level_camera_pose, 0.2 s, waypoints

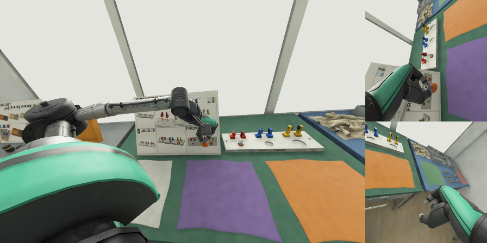R 440 290 -64, 1 100 0, 75 0 66, 15, tips 15 26 124, 15 69 125, 6 43 74, -10 41 66, -21 39 60. L 48 328 375, -14 98 16, -88 -6 -46, 1, tips 16 -35 124, 16 -57 125, 7 -45 63, -10 -43 56, -22 -42 51. Base. Head 49 26. Camera 1280, -7 53 85, 99 12 0
R610572234501600500575500566015t500500500i500500500m500500500r500500500l500500500 L512582344486598516412494454001t500500500i500500500m500500500r500500500l500500500 B500500500 E500500

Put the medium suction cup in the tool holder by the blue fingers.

Rt500499500r500500499l501500500 L514582344486598516412494454000t502485495i503515494
